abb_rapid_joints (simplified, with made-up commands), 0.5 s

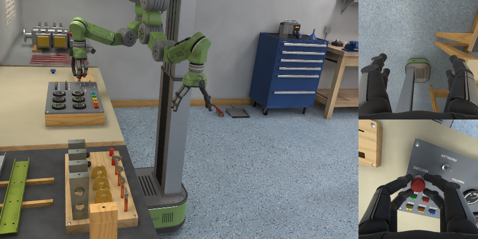R joints -27 -23 69 64 125 141 43, 417 -23 119, 0 0 -100, -32 95 0, 21, tips 18 -18 147, 18 19 147, -18 18 147, -18 -18 147. L joints 100 -7 68 52 61 -149 139, 4 633 168, 0 0 -100, 100 -3 0, 126, tips 18 74 147, 18 -74 147, -18 -74 147, -18 74 147. Torso joints 823. Base. Camera 486 1888 647, -30 -88 -37, -95 29 9
T_ROB_R: MoveAbsJ [-27.1,-23.3,69.0,63.7,125.2,141.3,43.4], v10, fine, tool0;
T_ROB_R: g_MoveTo 21.0;
T_ROB_R: Set_thumb [18.4,-18.4,147.2];
T_ROB_R: Set_index [18.4,18.6,146.7];
T_ROB_R: Set_middle [-18.4,18.2,146.7];
T_ROB_R: Set_ring [-18.4,-18.3,146.8];
T_ROB_L: MoveAbsJ [100.1,-6.6,68.3,51.6,61.1,-148.9,139.4], v10, fine, tool0;
T_ROB_L: g_MoveTo 126.1;
T_ROB_L: Set_thumb [18.4,74.0,146.6];
T_ROB_L: Set_index [18.4,-74.1,146.5];
T_ROB_L: Set_middle [-18.4,-74.1,146.5];
T_ROB_L: Set_ring [-18.4,74.1,146.5];
Set_torso [822.7];
Set_base [0.0,0.0,0.0];

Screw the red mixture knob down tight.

T_ROB_R: MoveAbsJ [-26.9,-27.4,78.2,55.0,130.2,134.5,-14.2], v80, fine, tool0;
T_ROB_R: g_MoveTo 21.1;
T_ROB_R: Set_thumb [18.4,-18.3,147.2];
T_ROB_R: Set_index [18.4,18.4,146.7];
T_ROB_R: Set_middle [-18.4,18.9,146.3];
T_ROB_R: Set_ring [-18.4,-18.7,146.5];
Set_base [-0.1,-0.1,0.0];
